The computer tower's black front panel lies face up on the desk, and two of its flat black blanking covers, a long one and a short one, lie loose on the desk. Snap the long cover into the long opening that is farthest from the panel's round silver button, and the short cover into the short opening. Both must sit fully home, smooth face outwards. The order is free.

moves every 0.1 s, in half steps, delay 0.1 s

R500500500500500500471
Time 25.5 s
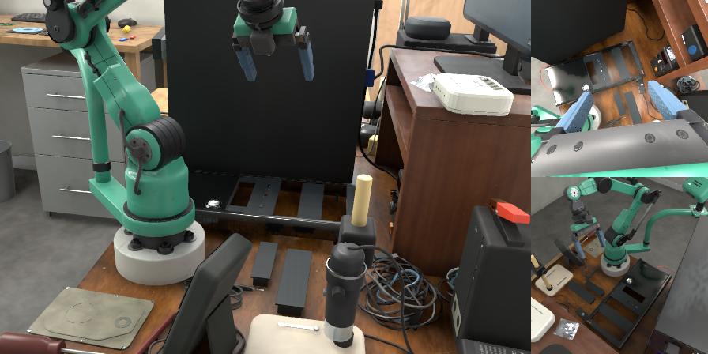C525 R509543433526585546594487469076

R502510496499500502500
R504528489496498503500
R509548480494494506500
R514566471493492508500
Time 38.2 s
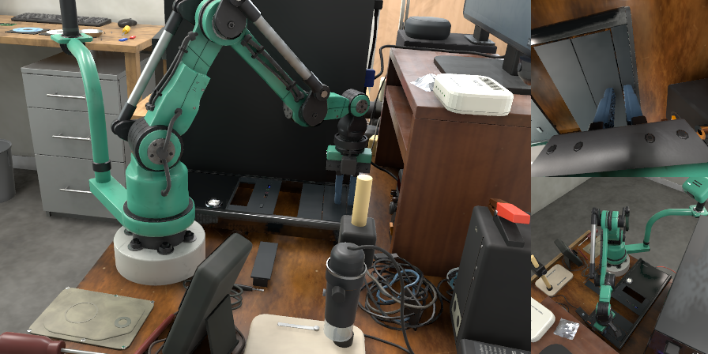C525 R543608460501600499599499486013

R500508500
hold
R500510500
R500512500
R500514500
R500516500
R500518500
R500520500
hold
R500518500
R500506500
R500496500
R500494500
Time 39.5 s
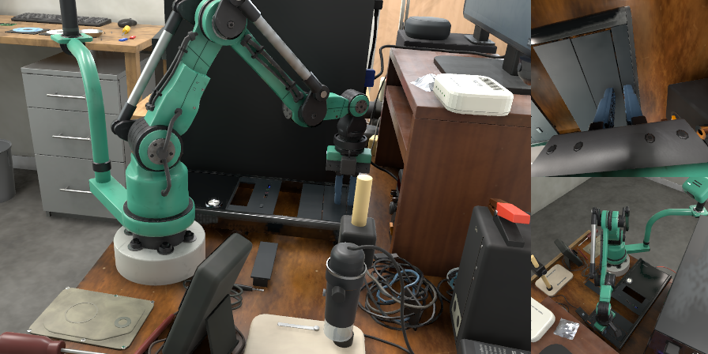C525 R543608460501600498599499486013

hold
hold
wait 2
R500504500
hold
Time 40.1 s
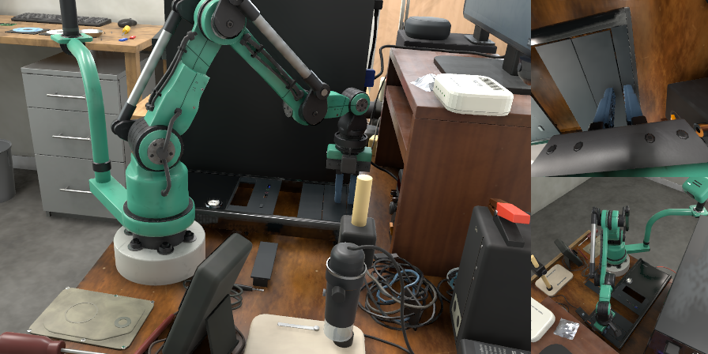C525 R543607460501600499599499486013

R500504500
R500504500
R500506500
R500508500
hold
R500510500
R500512500
R500514500
R500516500
R500518500
R500520500500500500500
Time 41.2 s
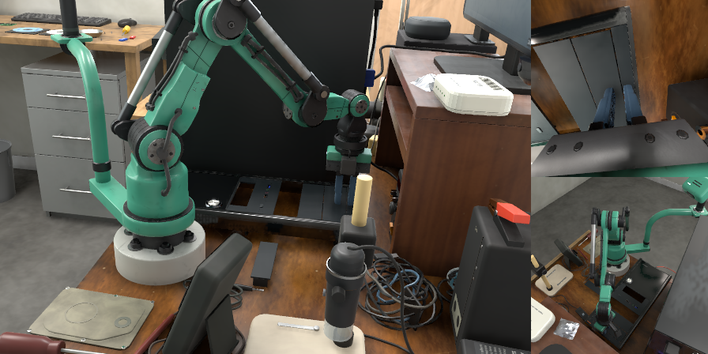C525 R543608460501600498599499486012

hold
R500518500
R500506500
R500496500
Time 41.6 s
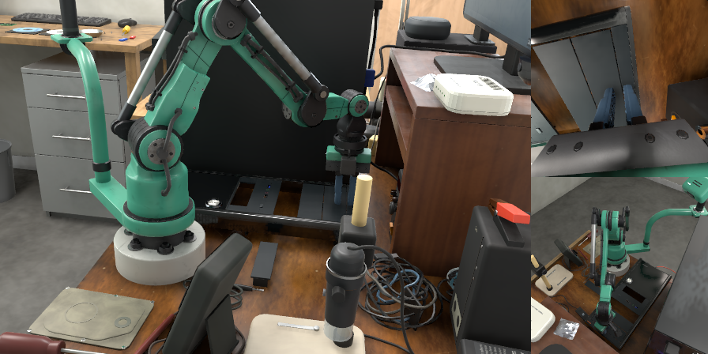C525 R543608460502600498599498486013

R500494500
hold
hold
hold
R496480495500500500540
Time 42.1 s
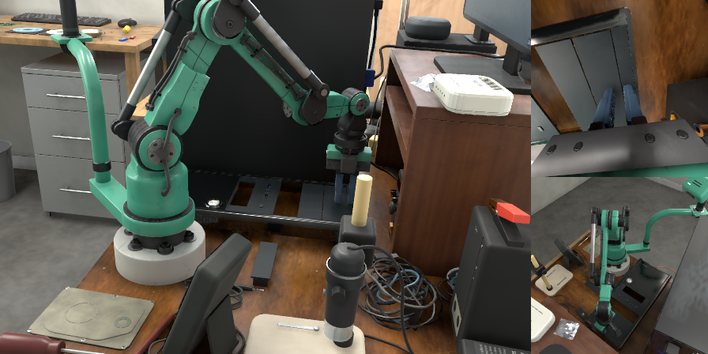C525 R543607460501600498599499486013

R491462488500500500540
R475454470500500500540
R461456451500500500540
R447474434502500501540
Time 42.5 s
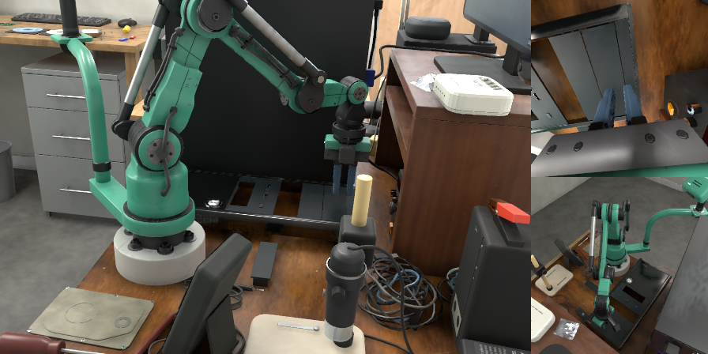C525 R540600457501600499599499486013

R437492424502500501540
R432502419499500502540
R433504418499500502540
R433506418501500503540
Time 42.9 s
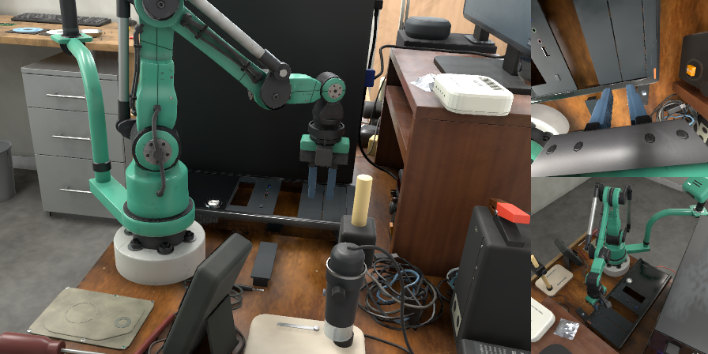C525 R527597442501600499599499486030

R437510424501500503523
R448522437
R462530454
R477530471
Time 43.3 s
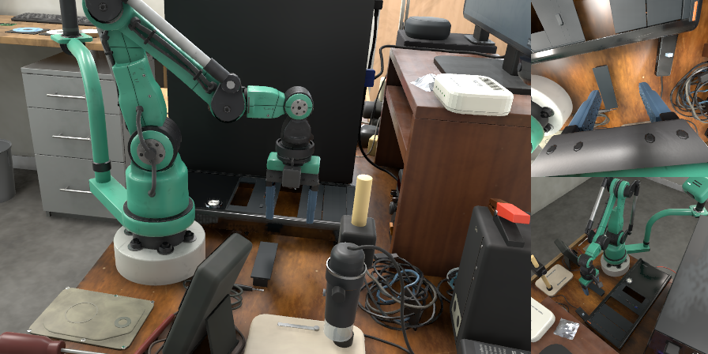C525 R514600426500600500599500486053

R490522485
R497514494
R498510499
hold
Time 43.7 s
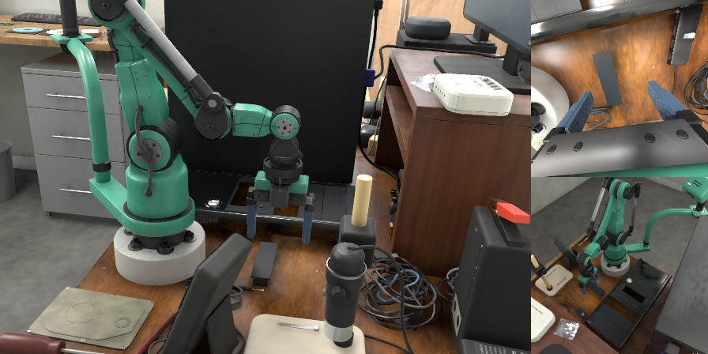C525 R511605422500600500599500486074

hold
hold
R500516500
R500532500
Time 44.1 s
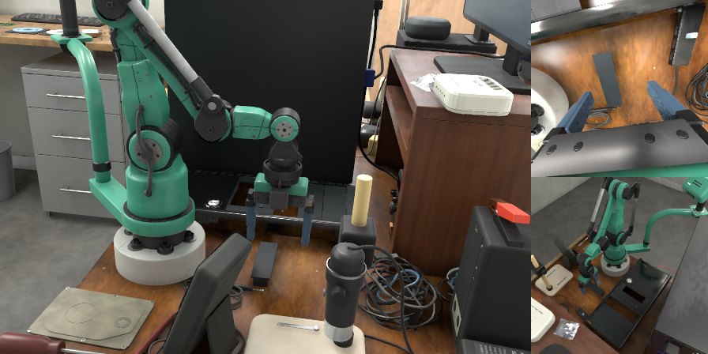C525 R511605422499600500599501486074

R500538500501500498500
R500536500
R500528500
R500518500
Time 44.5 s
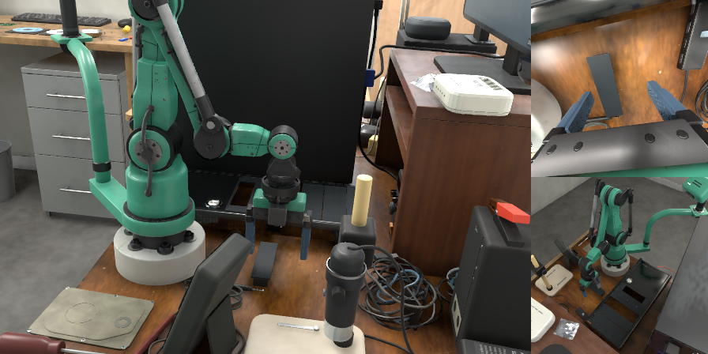C525 R511613422500600500599500486074

R498510499
hold
R500500500
R502500501500500500460
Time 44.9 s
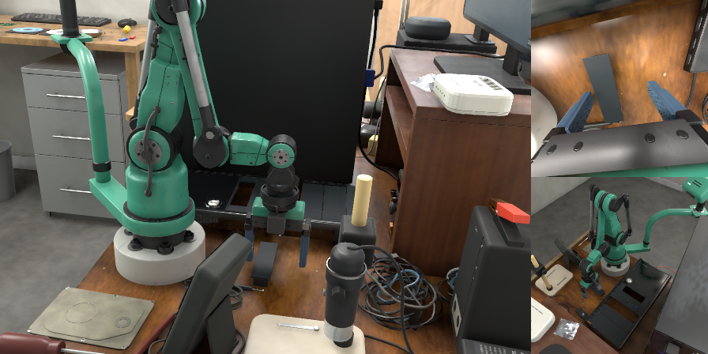C525 R511615422500600500599500486074

R500500500500500500460
R500500500500500500460
R500500500500500500463
hold
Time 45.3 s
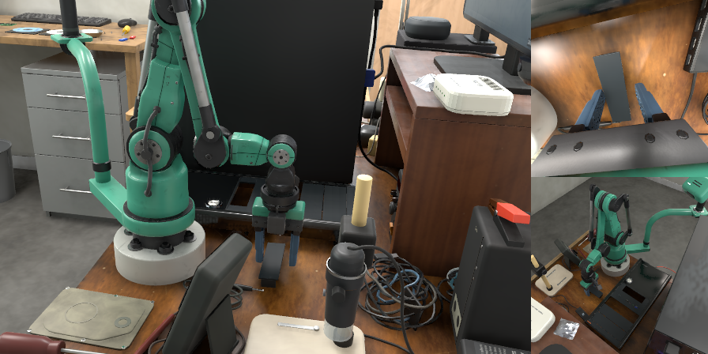C525 R511615422500600500599500486034

hold
hold
R500500500498500499495
hold
